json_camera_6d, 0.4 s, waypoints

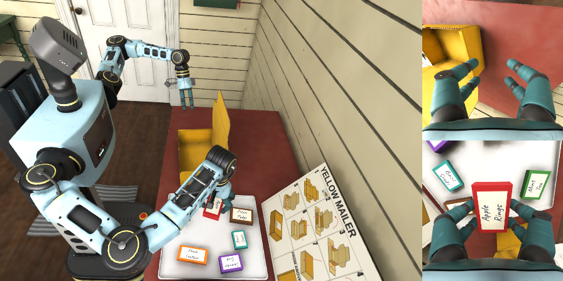R 13 211 796, -7 71 70, -96 -25 16, 48, tips 18 -32 131, 19 32 131, -19 32 131, -19 -32 131. L -110 -167 1128, 12 92 37, -11 -36 93, 46, tips 18 31 131, 19 -31 131, -19 -31 131, -19 31 131. Base. Camera 1594, 8 -72 -69
{"right": {"position": [0.013, 0.211, 0.796], "rotation": [-0.286, 0.655, -0.700, -0.956, -0.247, 0.160], "gripper": 0.048, "thumb": [0.018, -0.032, 0.131], "index": [0.019, 0.032, 0.131], "middle": [-0.019, 0.032, 0.131], "ring": [-0.019, -0.032, 0.131]}, "left": {"position": [-0.110, -0.167, 1.128], "rotation": [-0.987, 0.151, -0.062, -0.114, -0.359, 0.926], "gripper": 0.046, "thumb": [0.018, 0.031, 0.131], "index": [0.019, -0.031, 0.131], "middle": [-0.019, -0.031, 0.131], "ring": [-0.019, 0.031, 0.131]}, "base": [0.000, 0.000, 0.000]}

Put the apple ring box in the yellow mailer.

{"right": {"position": [-0.027, 0.158, 0.828], "rotation": [-0.882, 0.280, -0.380, -0.466, -0.643, 0.607], "gripper": 0.034, "thumb": [0.018, -0.018, 0.128], "index": [0.019, 0.009, 0.125], "middle": [-0.019, 0.010, 0.125], "ring": [-0.019, -0.010, 0.126]}, "left": {"position": [-0.110, -0.166, 1.129], "rotation": [-0.987, 0.150, -0.062, -0.114, -0.365, 0.924], "gripper": 0.046, "thumb": [0.018, 0.031, 0.131], "index": [0.019, -0.031, 0.131], "middle": [-0.019, -0.031, 0.131], "ring": [-0.019, 0.031, 0.131]}, "base": [0.000, 0.000, 0.000]}
